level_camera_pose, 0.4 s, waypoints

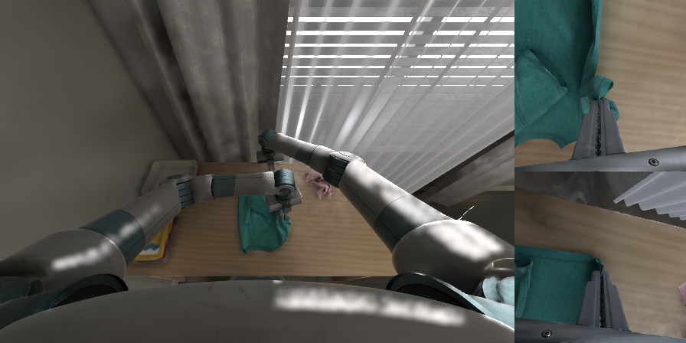R 82 783 551, 14 99 1, 99 -14 6, 3. L 116 736 279, 12 99 -6, 96 -10 26, 3. Base. Head 0 54. Camera 1590, 0 82 58, 100 0 0
R520696388514599501599486506003 L529684320512599494596490526003 B500500500 E500500

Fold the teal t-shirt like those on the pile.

R516695387521598501598479506003 L517683319518598490598482500002
